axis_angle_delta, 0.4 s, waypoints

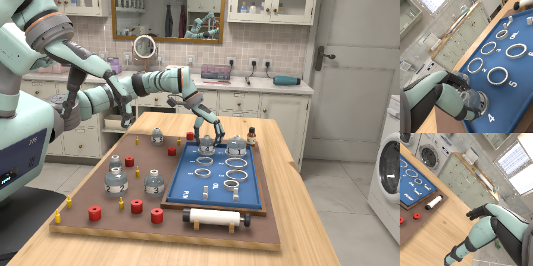R 513 -256 276, 0 0 -100, 100 0 0, 81, tips 13 -10 103, 18 89 104, 3 90 105. L 614 237 64, 0 -5 -100, -100 9 0, 42, tips 12 -10 105, 18 -64 105, 3 -65 105. Base. Camera 751 -708 425, -16 93 -33, 98 18 4

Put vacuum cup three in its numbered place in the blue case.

right position: 0.0 0.0 0.0; rotation: -0.34 -0.94 0.05 0.1
left position: -0.8 -2.0 3.5; rotation: -0.01 0.01 -1.00 4.5; gripper: 6.1; thumb: 0.1 0.8 0.0; index: 0.0 -1.1 0.0; middle: 0.0 -1.1 0.0
base: 0.0 0.0 0.0
